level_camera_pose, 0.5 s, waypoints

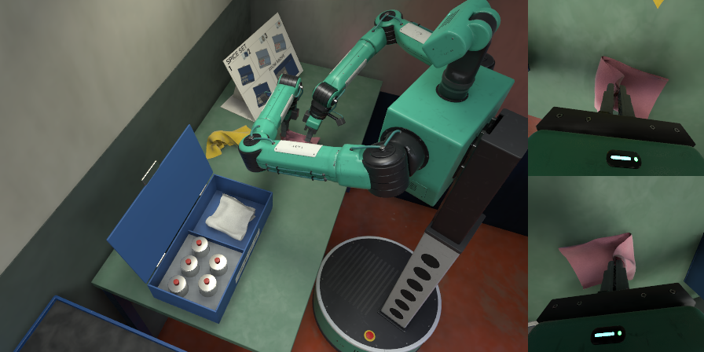R 163 1188 1123, -23 97 -11, -36 -19 -91, 2. L 73 1191 1163, -6 98 -19, 36 20 91, 9. Base. Camera 2135, -1 78 62, 100 1 0
R541797531477597489464481409002 L518798541494598481536520591009 B500500500

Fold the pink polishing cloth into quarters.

R545803540473594478465469412000 L522804550489595471535531588006
